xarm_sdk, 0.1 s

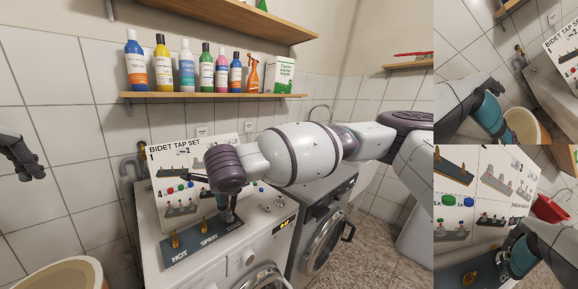R 607 -238 62, -1 0 -100, 73 -68 0, 26, tips 21 32 153, 31 79 155, 6 79 155. L 643 223 262, 0 0 -100, -100 0 0, 119, tips 22 14 152, 30 -130 154, 6 -130 154. Base. Head -25 18. Camera 260 -39 433, 86 -40 -32, -42 -91 0
right.set_servo_cartesian([607.3, -238.1, 62.3, -179.9, 0.4, 46.8])
right.set_gripper_position(187)
right.move_thumb(20.9, 32.3, 153.2)
right.move_index(30.7, 78.8, 154.7)
right.move_middle(5.7, 79.0, 154.6)
left.set_servo_cartesian([643.3, 223.2, 262.3, 180.0, -0.1, -90.0])
left.set_gripper_position(850)
left.move_thumb(21.5, 13.6, 151.9)
left.move_index(29.9, -129.6, 153.6)
left.move_middle(5.8, -130.1, 154.5)
base.move(0.0, 0.0, 0.0)
head.move(-25.0, 18.4)

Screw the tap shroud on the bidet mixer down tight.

right.set_servo_cartesian([606.0, -238.4, 61.0, -179.6, 0.0, 69.0])
right.set_gripper_position(228)
right.move_thumb(20.3, 28.9, 153.2)
right.move_index(30.7, 82.3, 154.8)
right.move_middle(5.7, 82.5, 154.1)
left.set_servo_cartesian([642.4, 222.8, 262.1, 180.0, 0.0, -90.0])
base.move(-0.1, 0.0, 0.0)
